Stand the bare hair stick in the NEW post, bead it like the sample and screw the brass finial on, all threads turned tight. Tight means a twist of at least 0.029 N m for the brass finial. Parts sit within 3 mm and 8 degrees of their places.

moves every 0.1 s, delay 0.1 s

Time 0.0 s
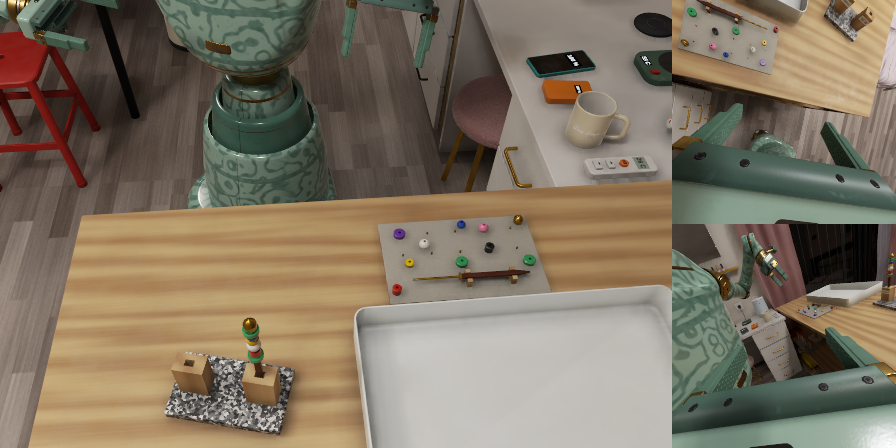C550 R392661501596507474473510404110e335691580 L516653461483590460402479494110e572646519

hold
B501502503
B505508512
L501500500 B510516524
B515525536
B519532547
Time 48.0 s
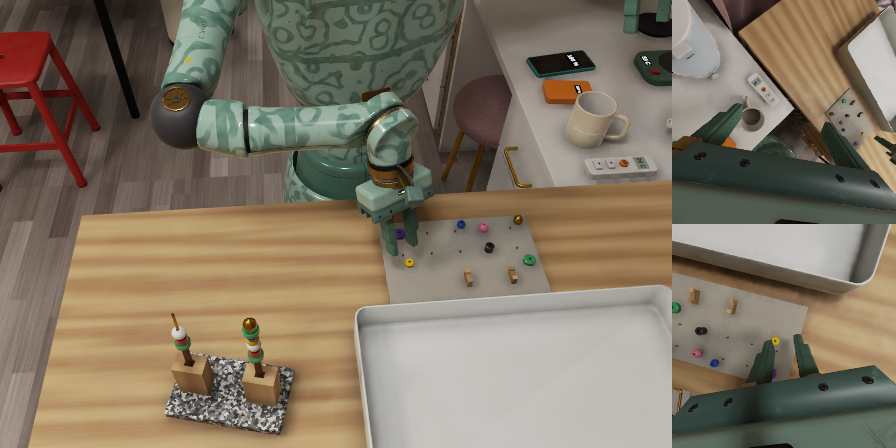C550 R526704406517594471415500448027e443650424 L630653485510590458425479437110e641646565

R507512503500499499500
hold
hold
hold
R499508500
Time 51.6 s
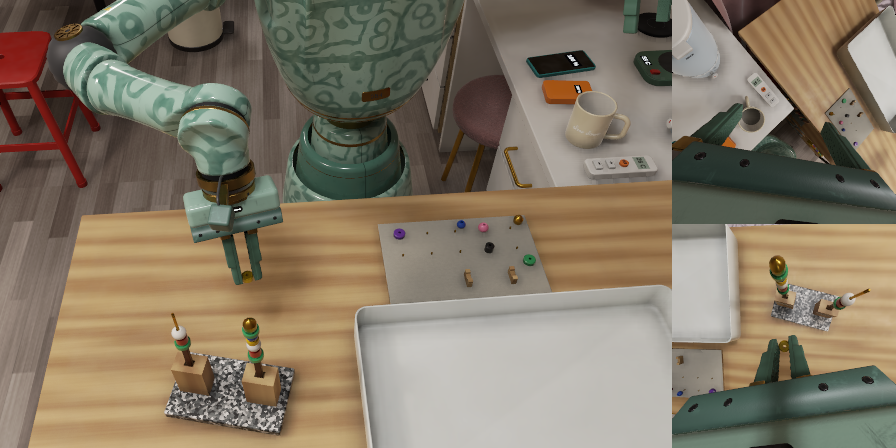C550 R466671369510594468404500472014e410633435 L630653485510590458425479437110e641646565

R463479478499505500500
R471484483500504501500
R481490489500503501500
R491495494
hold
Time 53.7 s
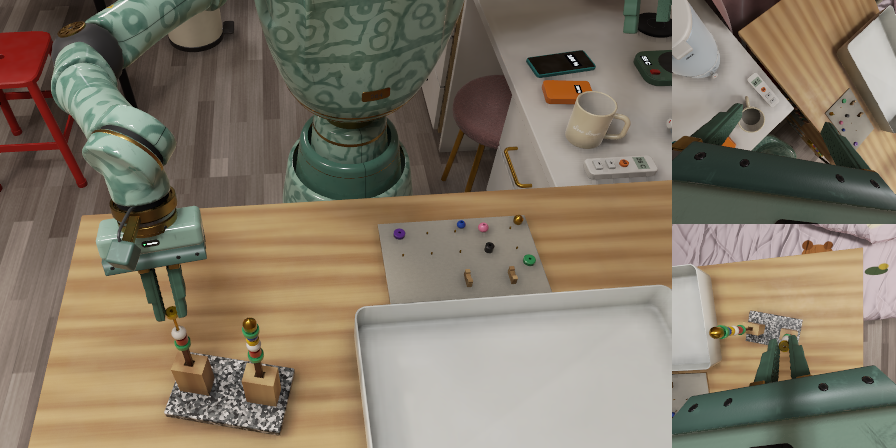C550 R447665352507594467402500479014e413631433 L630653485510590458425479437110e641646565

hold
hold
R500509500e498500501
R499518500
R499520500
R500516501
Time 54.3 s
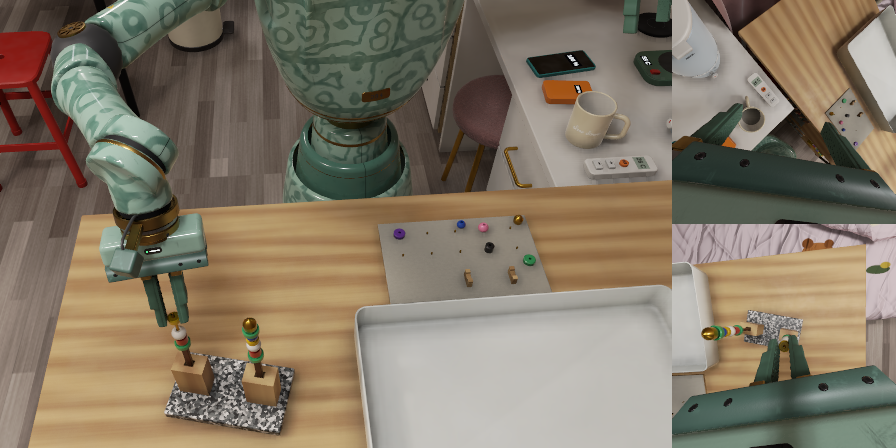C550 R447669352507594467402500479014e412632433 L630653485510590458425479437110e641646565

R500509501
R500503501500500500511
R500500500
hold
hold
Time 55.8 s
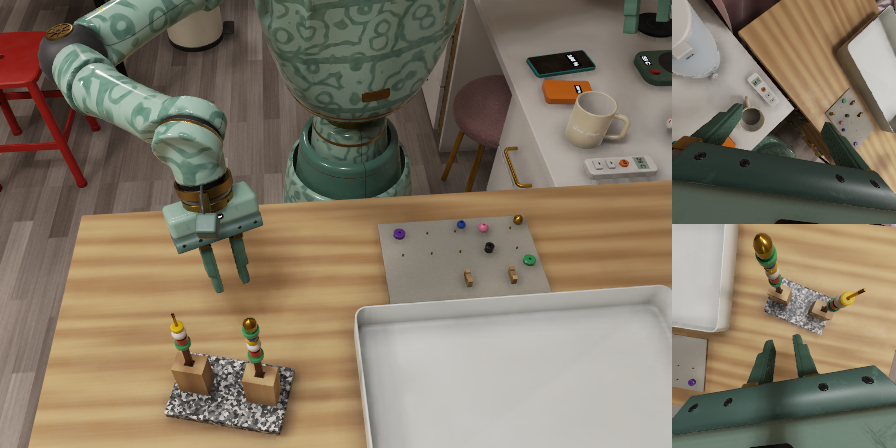C550 R465677372515594469411499455025e405636439 L630653485510590458425479437110e641646565

R548514531501482499500e515507490
R548514531500482499500e517505489
R548514531500482500500
R548514531500481500500
R548514531501481499500
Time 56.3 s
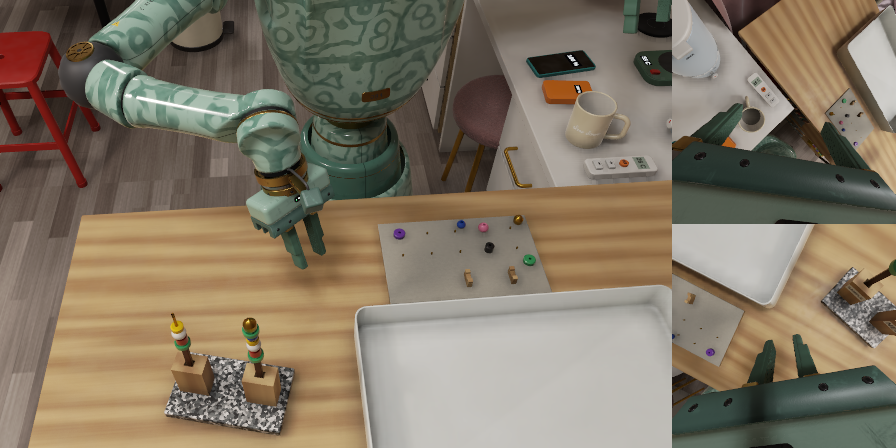C550 R491685389524594476430499429025e413640433 L630653485510590458425479437110e641646565

R548514531501482499500
R548513531500482499500
R547513531500482500500
R547513531500482500500
R547514531500482499500
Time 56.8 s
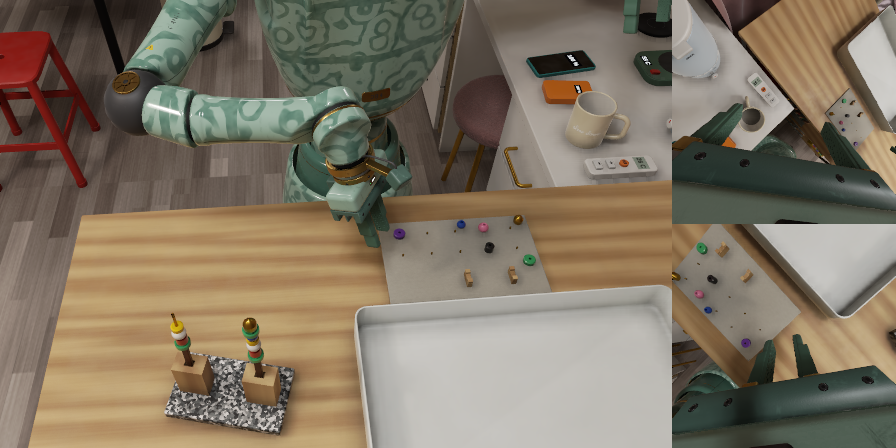C550 R517693404531594486458500409025e430647427 L630653485510590458425479437110e641646565

R547514531500482499500
R546513531500483500500
R546513531500482500500
R543513529500482499500
R539512526500483499500
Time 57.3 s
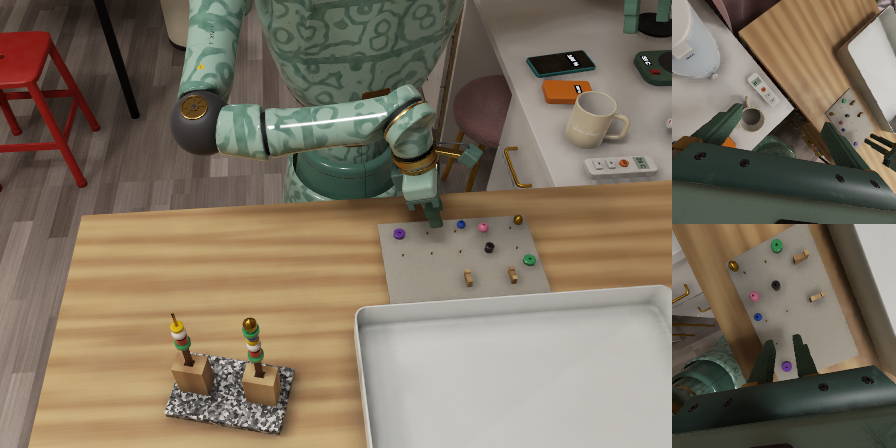C550 R542700421534594497490500400025e452654424 L630653485510590458425479437110e641646565

R527514519499489499500
R515516511
R505511504
R501503501
R500499500500500500500
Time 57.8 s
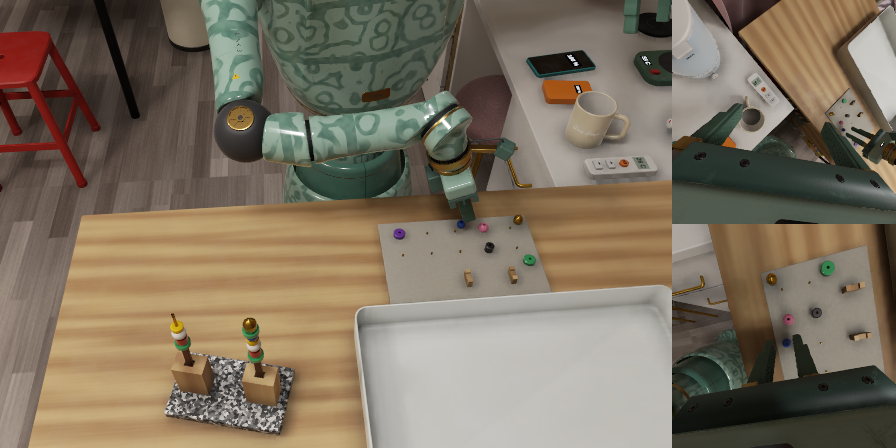C550 R555708429534594502507500400025e464659427 L630653485510590458425479437110e641646565

hold
hold
R499509500
R499518500
R500520500
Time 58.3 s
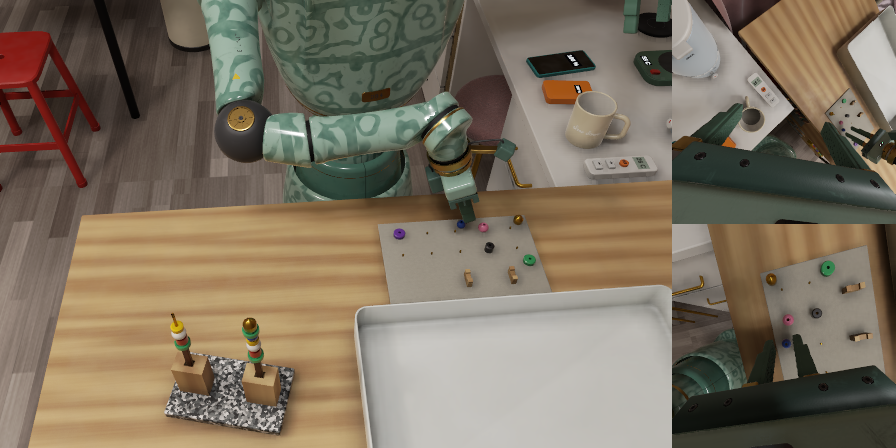C550 R555709429534594502507500400025e464660427 L630653485510590458425479437110e641646565

R500517500
R499510500
hold
hold
R500499501500500500475
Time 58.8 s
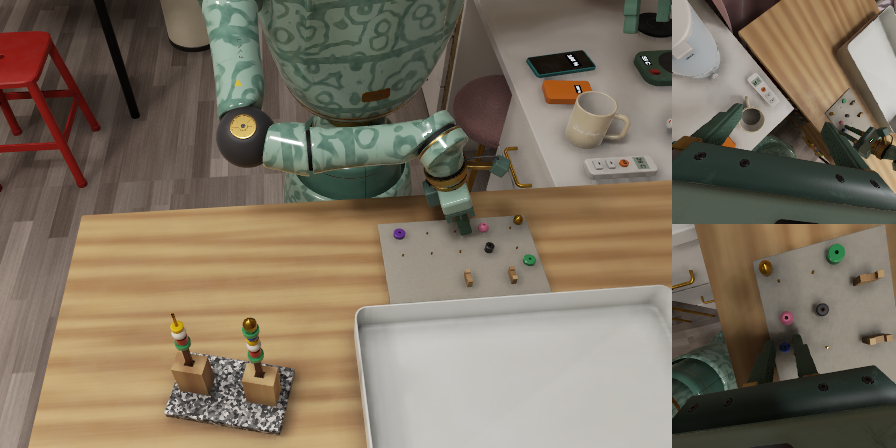C550 R555716429534594502507500400025e464664429 L630653485510590458425479437110e641646565

hold
hold
R500500500
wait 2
R500489500
R499478499
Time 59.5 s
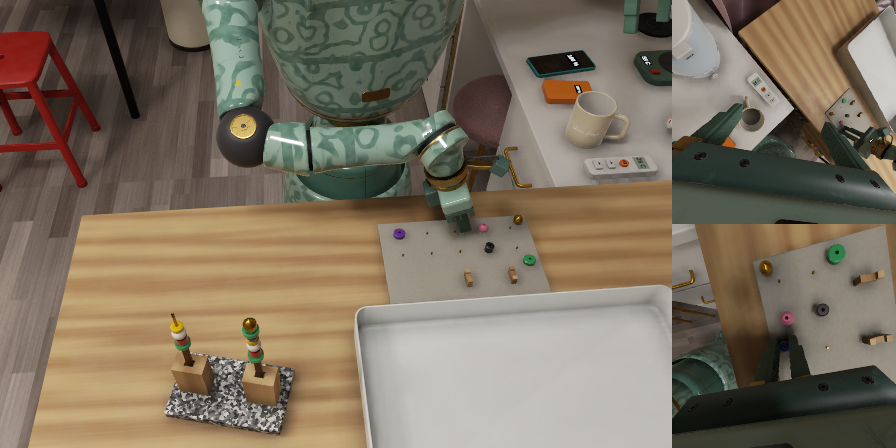C550 R555716429534594502507500400014e464664429 L630653485510590458425479437110e641646565

R492470495500503500500
R483467489500507500500
R470472479501512500500
R460478472501516500500
R455481468500518500500
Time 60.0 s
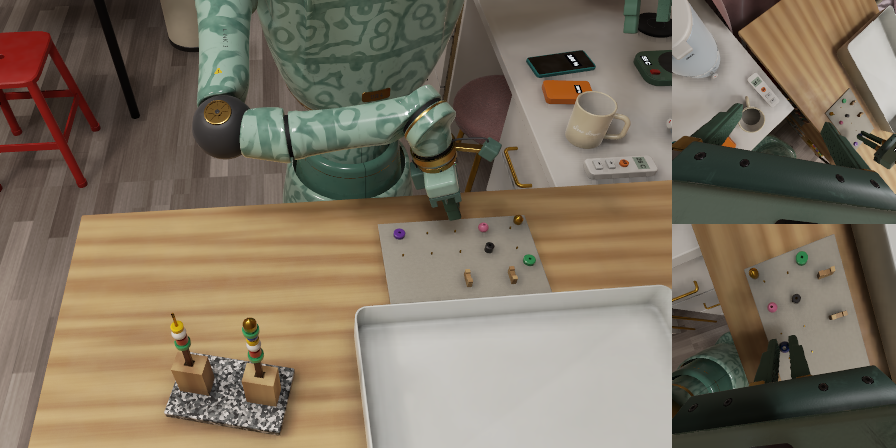C550 R545701422535594498494500400014e457655425 L630653485510590458425479437110e641646565

R454481468500518500500
R454481468500518501500
R455481468500518501500
R454481468500518500500
R454481469500518500500
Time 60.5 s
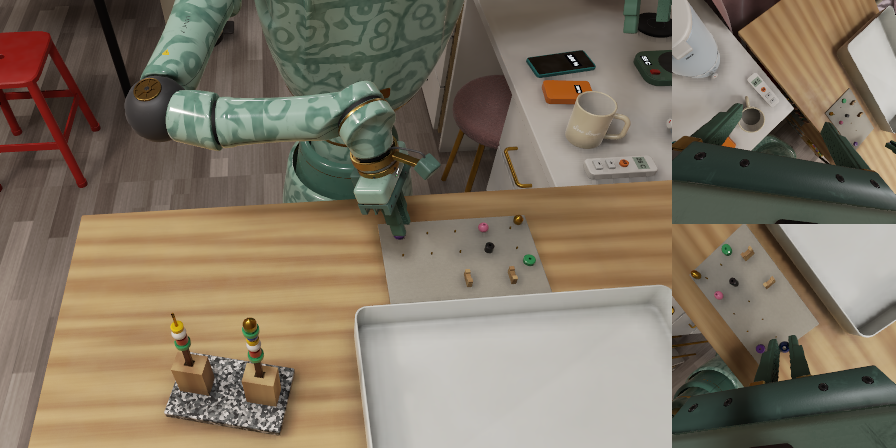C550 R521691406532594486461500408014e435647425 L630653485510590458425479437110e641646565

R454481469500518501500
R454481469500518501500
R454481468500518500500
R454481468500518500500
R454481469500519501500
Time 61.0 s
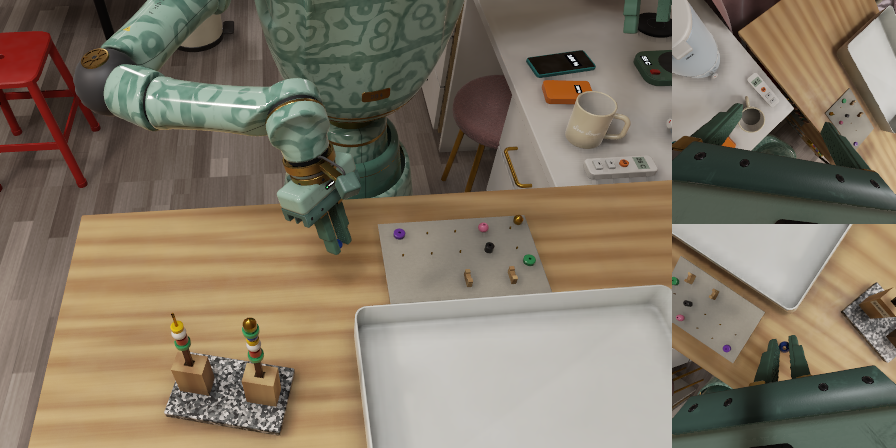C550 R496681389526594477433501426014e418640430 L630653485510590458425479437110e641646565

R454481469500519501500
R454481469499518501500
R453481469499518500500
R453481469500518500500
R454481470500518501500
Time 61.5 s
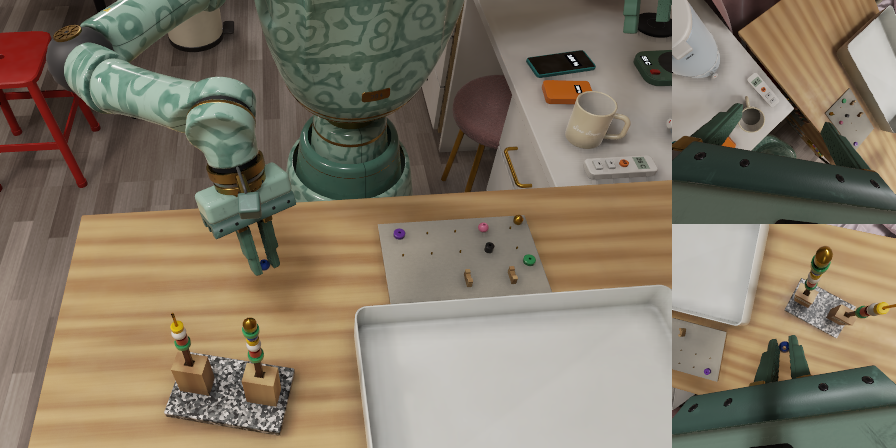C550 R471671373517594470412501452014e409634435 L630653485510590458425479437110e641646565

R456481472499517501500
R460483474499516501500
R471488481499512501500
R483493488499507501500
R492496495
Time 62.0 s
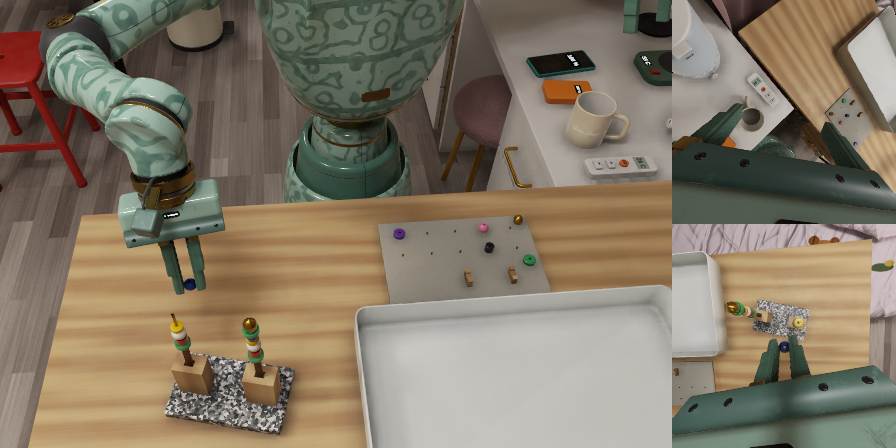C550 R451663360508594466403500477014e408630436 L630653485510590458425479437110e641646565

R498498499500501500500
hold
hold
hold
hold
R498500495
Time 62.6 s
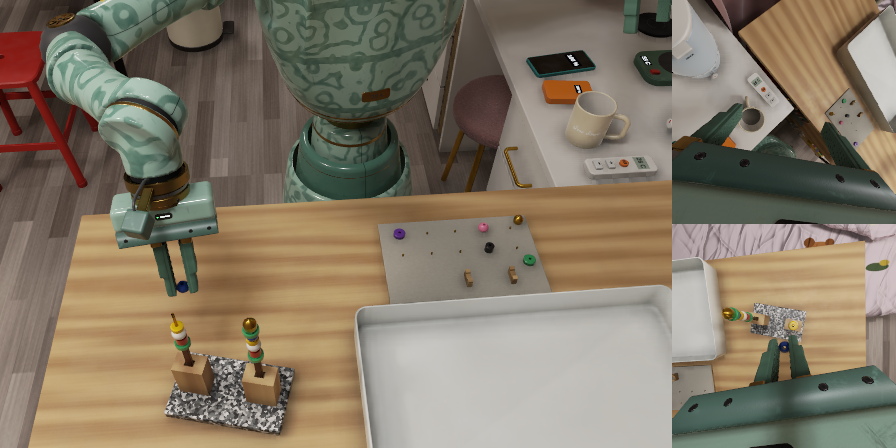C550 R450662359507594466402500479014e409630436 L630653485510590458425479437110e641646565

R495500489
R494501485
R495501486
R496501490
R497501494
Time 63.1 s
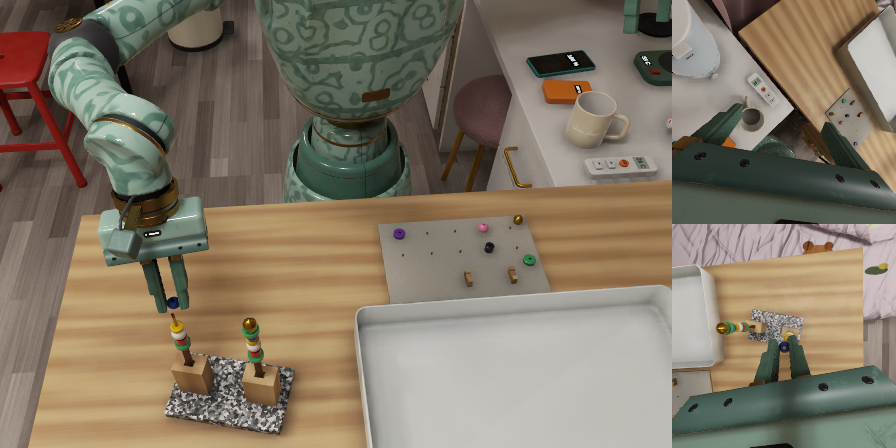C550 R448663353507594466402500479014e412630434 L630653485510590458425479437110e641646565

R498502497e500497500
R499503500
R500503501
R500503501
R500503500
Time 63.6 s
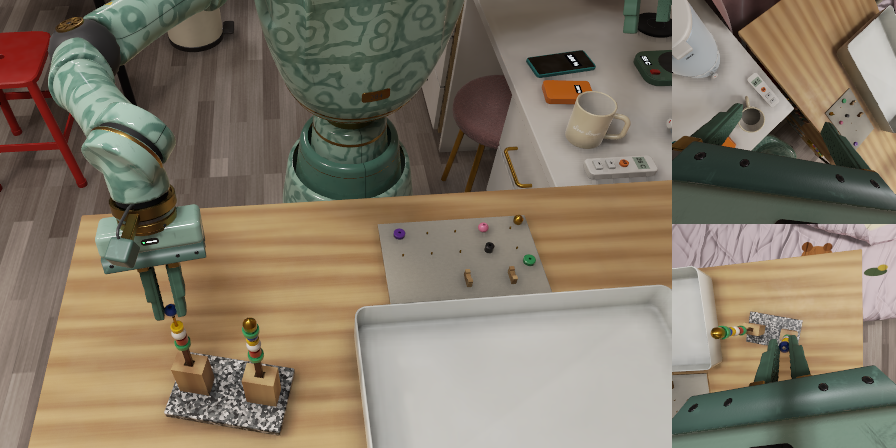C550 R447664352507594466402500479014e412630433 L630653485510590458425479437110e641646565

R500503500
hold
hold
hold
R499506501
R499513500
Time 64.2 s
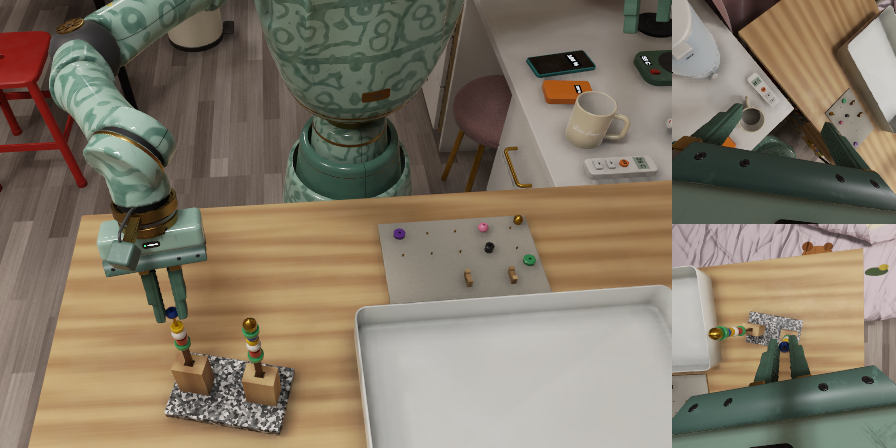C550 R447665352507594466402500479014e412630433 L630653485510590458425479437110e641646565

R499514500
R500511500
R500506501
R500502500500500500510
hold
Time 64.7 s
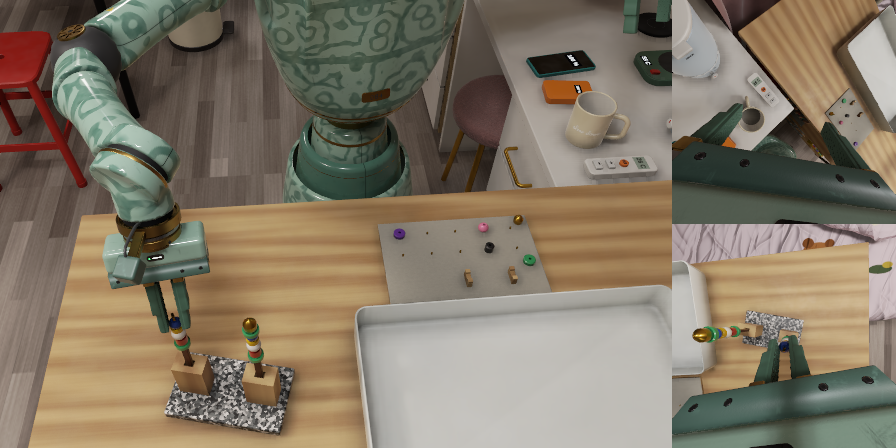C550 R447671352507594466402500479014e412633434 L630653485510590458425479437110e641646565

hold
hold
R499499503
R498496513
R498494524500499500500
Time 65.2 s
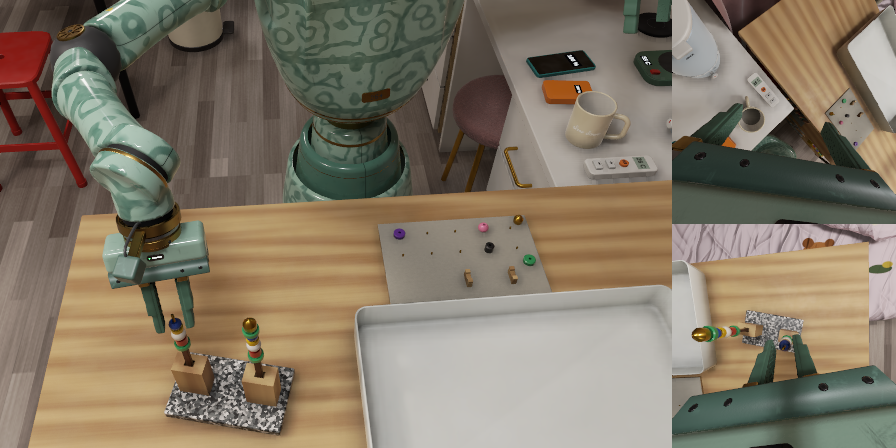C550 R447671353507594466402500479024e411633434 L630653485510590458425479437110e641646565

R510498532500498500500
R526504536500496499500
R539509535500495499500
R545511533500495499500
R549512531500495500500
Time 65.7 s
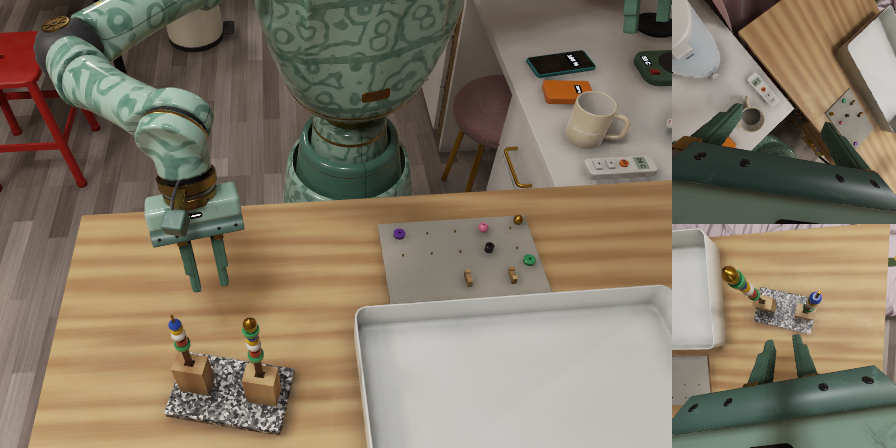C550 R459673369509593465404500473024e404633439 L630653485510590458425479437110e641646565

R549512529500495500507
R551513527501495499500
R551513524500495499500e523503485
R552513522500493500500
R553512520500492499500
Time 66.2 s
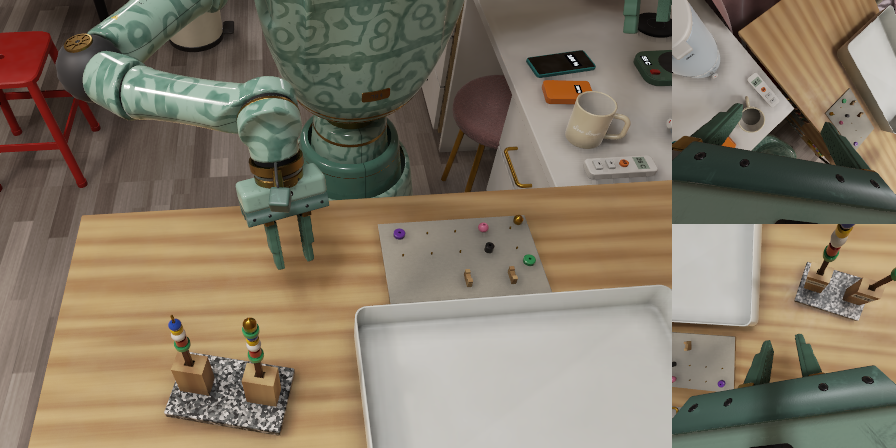C550 R486680383512593466406500465031e413636433 L630653485510590458425479437110e641646565

R553514518500492499500
R553514516499493499500
R554513515499493499500
R554513515499494499500
R554513515499494500500
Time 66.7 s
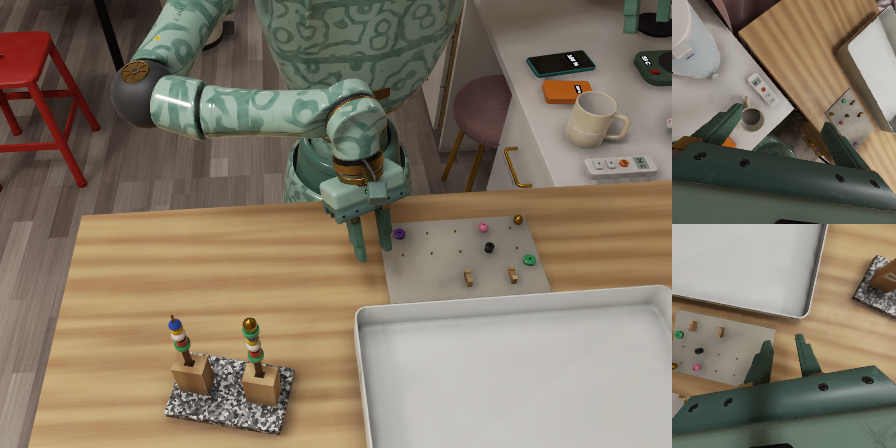C550 R514687392518593468412500452031e432640425 L630653485510590458425479437110e641646565

R553513514499493500500
R553513514499493499500
R553513515499494499500
R554513515499494499500
R554513515499493499500
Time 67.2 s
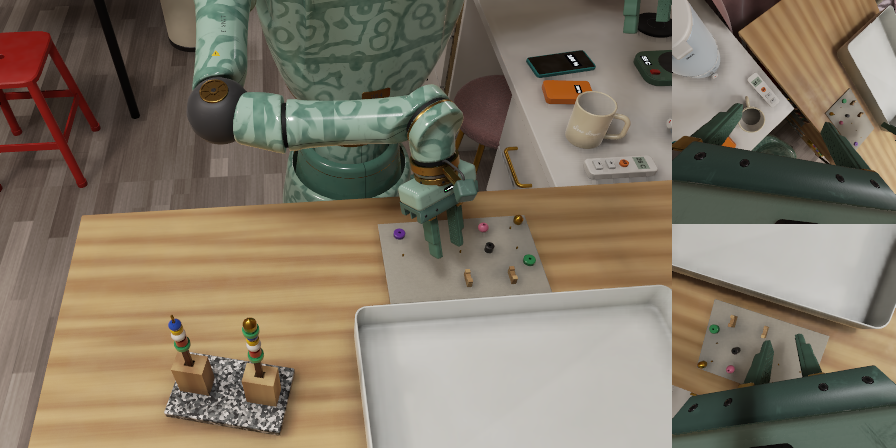C550 R543695399521593469418500443031e457645422 L630653485510590458425479437110e641646565

R553513514499493499500
R553513514499494499500
R553512514499494499500
R551513514499494499500
R537515510499495499500
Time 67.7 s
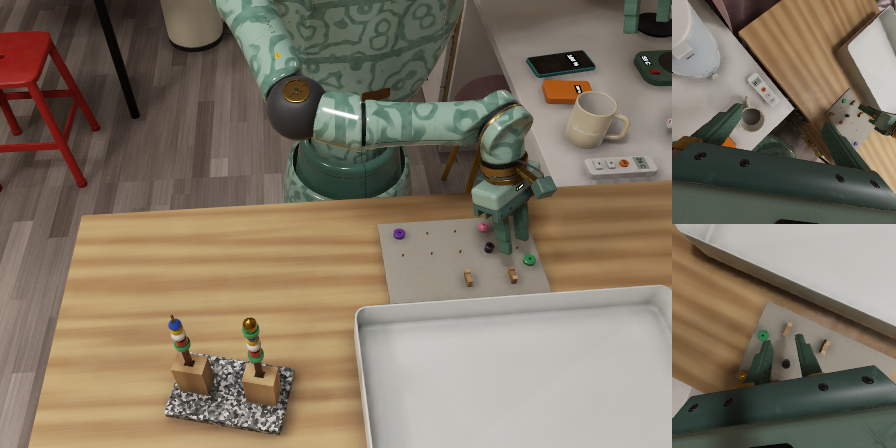C550 R572702406525592471425500433031e484650429 L630653485510590458425479437110e641646565

R522516506
R509511501
R502504500500499500500
hold
hold
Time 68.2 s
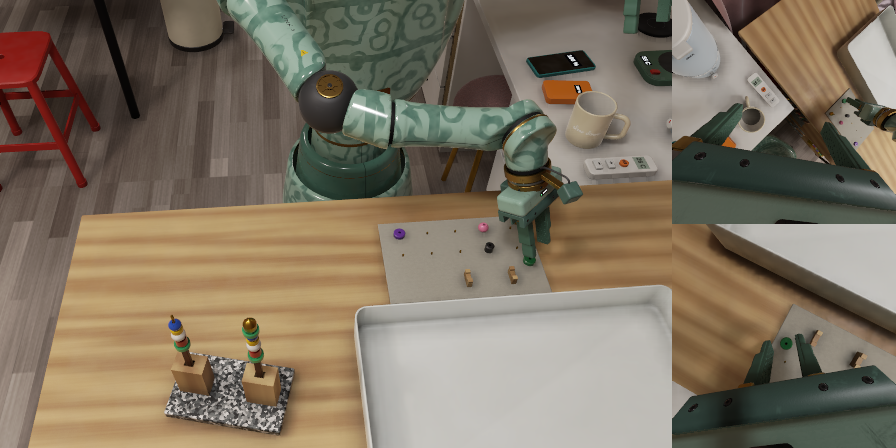C550 R581708409527592472428500430031e495652436 L630653485510590458425479437110e641646565

hold
hold
R499509500
R499519501
R499521501
R500517500
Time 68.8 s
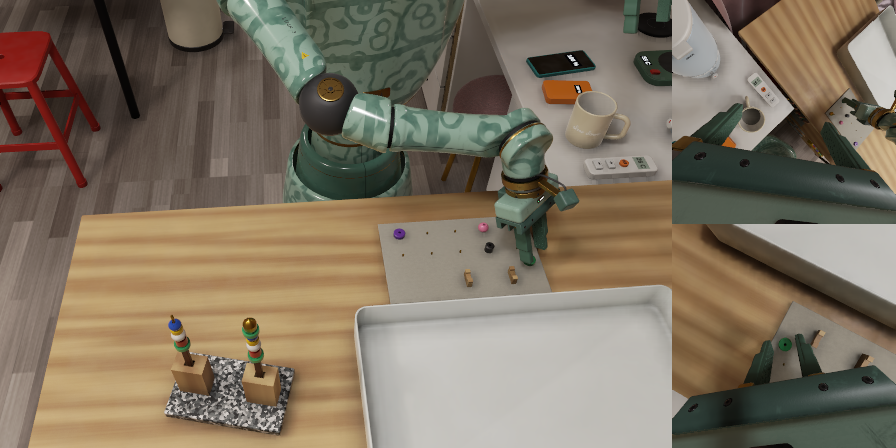C550 R581713409527592472428500431031e495654437 L630653485510590458425479437110e641646565

R499510500
hold
hold
R500499500500500500468
hold
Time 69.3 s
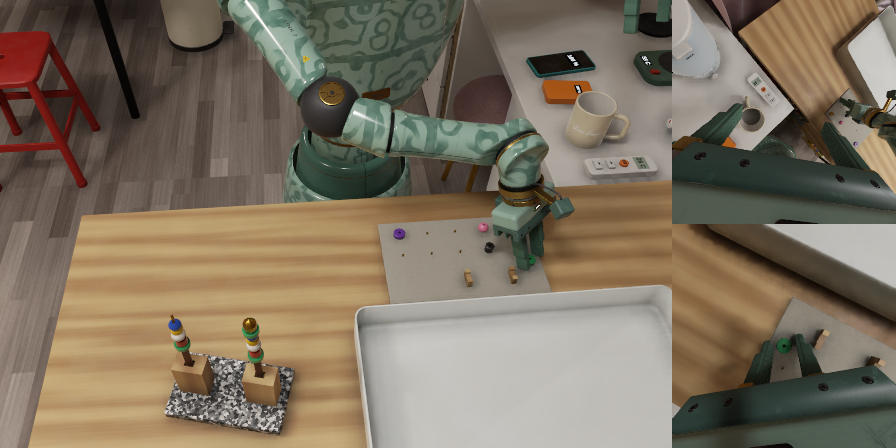C550 R580717409527592472428500431031e496657438 L630653485510590458425479437110e641646565

hold
hold
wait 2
R500490500
R498479499
R489470496500502500500
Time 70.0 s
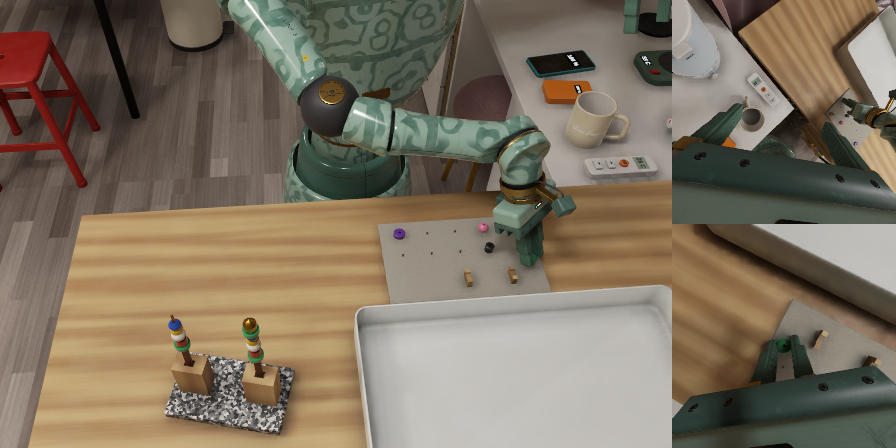C550 R581714409527592472428500430019e496656437 L630653485510590458425479437110e641646565

R477466491500503500500e476483479
R463472486500504500500e464485476
R453479481501506500500
R449483479501507500500
R448483479501506501500
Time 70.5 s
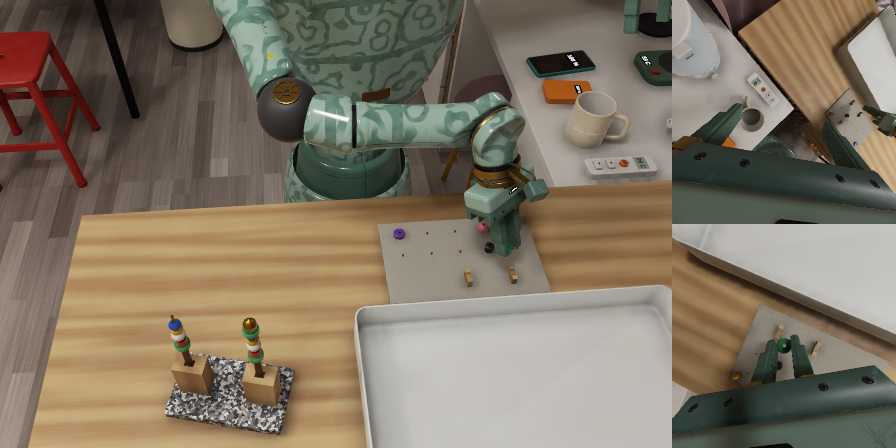C550 R564699402525592470423500436019e481649427 L630653485510590458425479437110e641646565

R448483479500506501500
R448483480500507500500
R448483479501507500500
R448483479501507501500
R449483479501506501500
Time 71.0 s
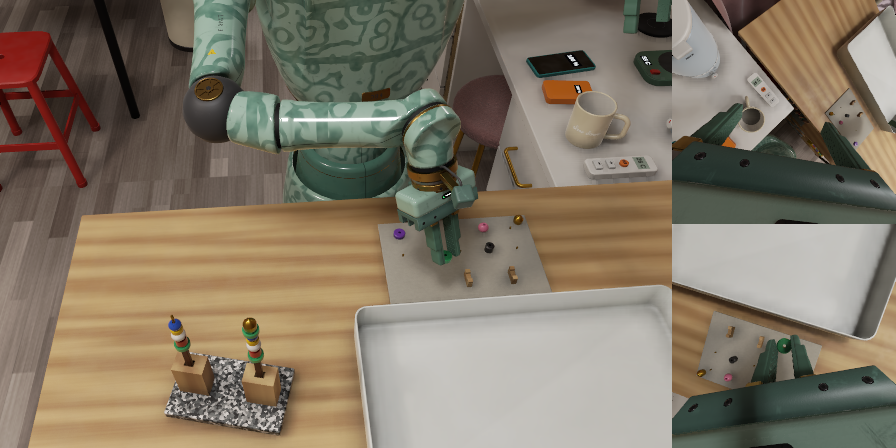C550 R536690391522592467416500445019e456645422 L630653485510590458425479437110e641646565

R448483479500506500500
R448483479500507500500
R448483479500507501500
R449483479501506501500
R449483479500506500500
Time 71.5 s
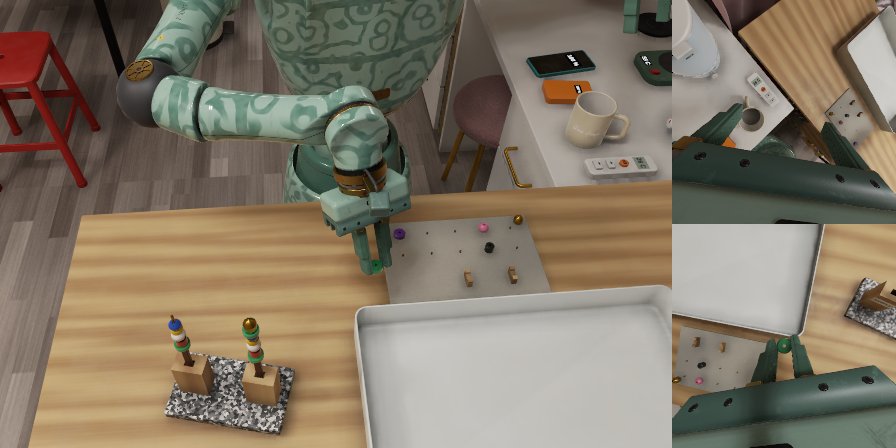C550 R509681380517592465410500455019e434639424 L630653485510590458425479437110e641646565

R448483479500507500500
R448483480500507500500
R449482480500506501500
R450483480500506501500
R450483480500506500500
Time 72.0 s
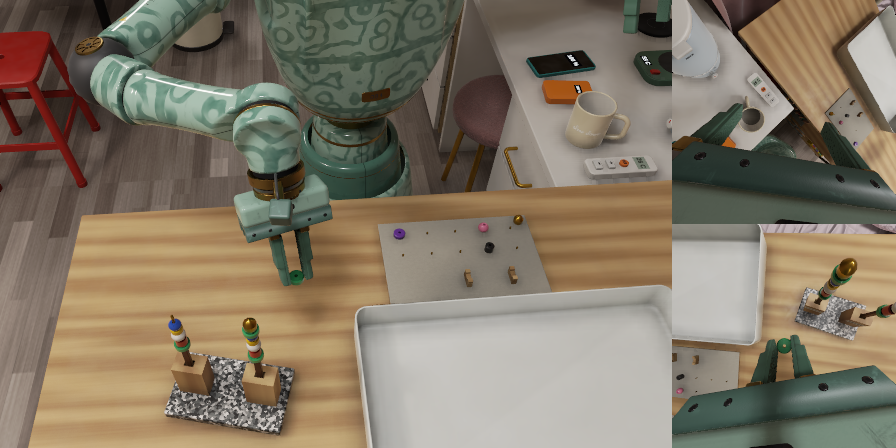C550 R482672370513592463406500466019e418635430 L630653485510590458425479437110e641646565

R449483480500506500500
R449483480500507500500
R453484481500506501500
R463487485500505501500
R475491490
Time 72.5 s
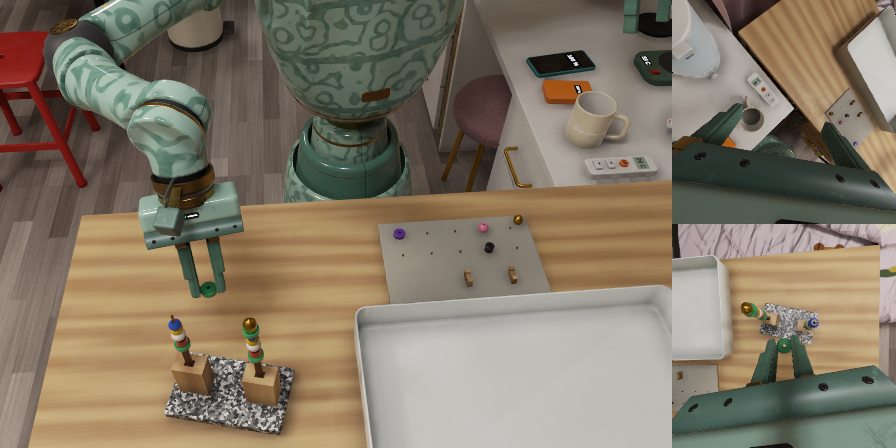C550 R456664359509592463403500476019e409632435 L630653485510590458425479437110e641646565

R487495495499502500500
R495498499
hold
hold
hold
hold
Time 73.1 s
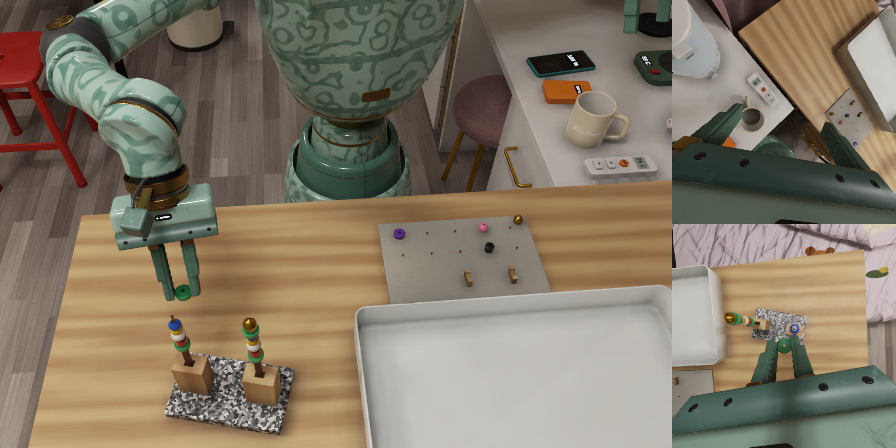C550 R451662358508592462402500479019e408631436 L630653485510590458425479437110e641646565

hold
R501500500
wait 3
R497499496
R494500491
R493500488
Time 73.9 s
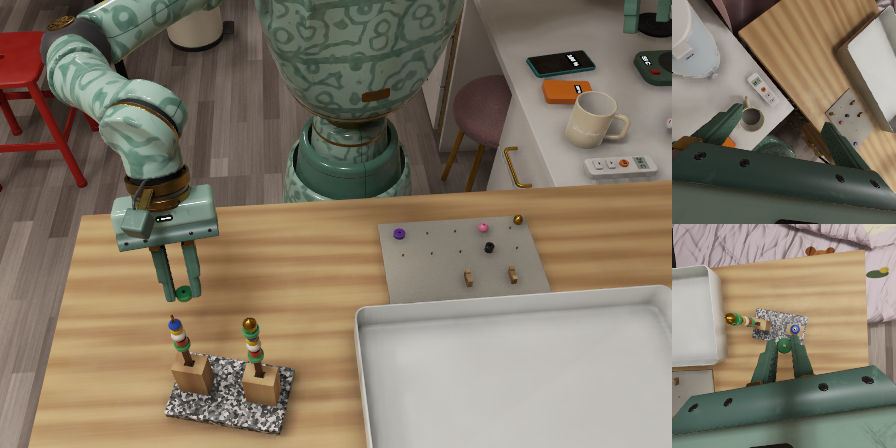C550 R450662357508592462402500479019e408631436 L630653485510590458425479437110e641646565

R492501489
R494501492e502497499
R497501495
R499501498
R500503500
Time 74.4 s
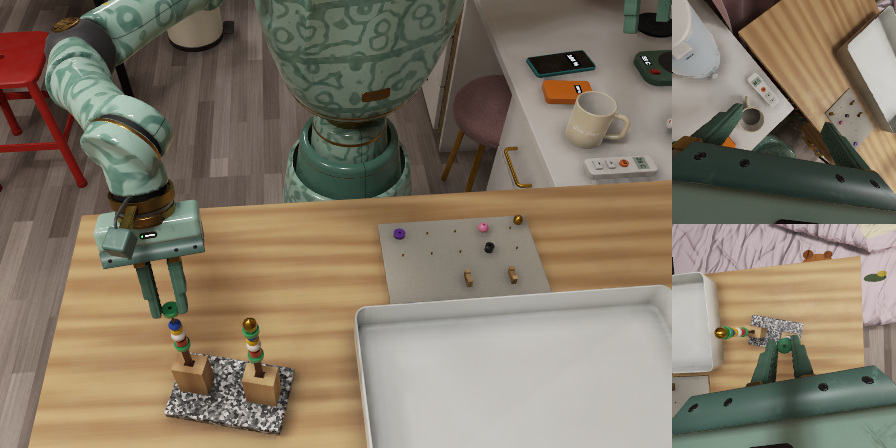C550 R447663352509592462402500479019e410630434 L630653485510590458425479437110e641646565

R499503501
R499503501
R500503500
R500503500
R500502500
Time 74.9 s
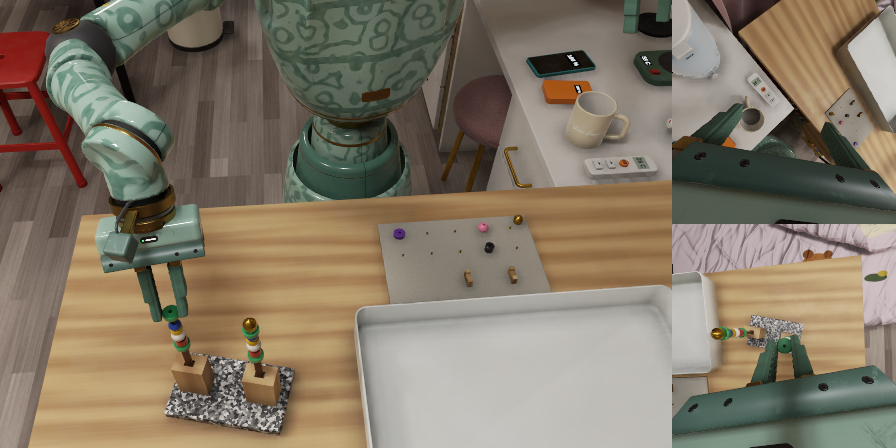C550 R447665352508592462402500479019e410631435 L630653485510590458425479437110e641646565

hold
hold
R500503501
R500506502
R499507502
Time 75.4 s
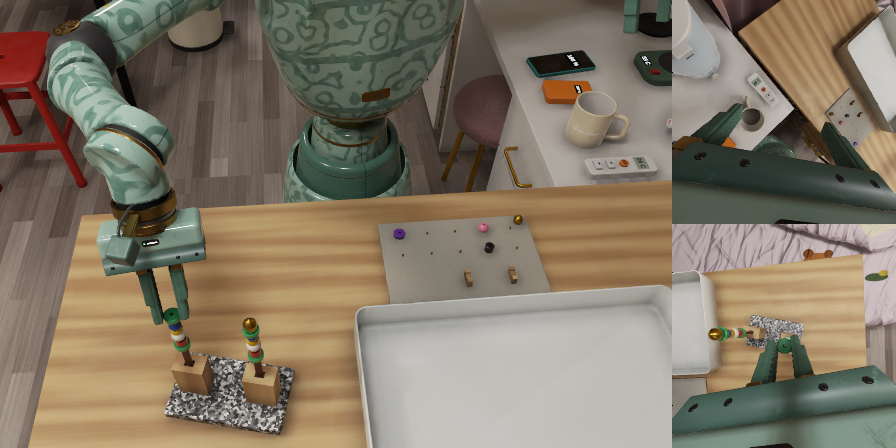C550 R447666352508592462402500479019e410632435 L630653485510590458425479437110e641646565

R500506502
R500504501
hold
hold
R500501500500500500510
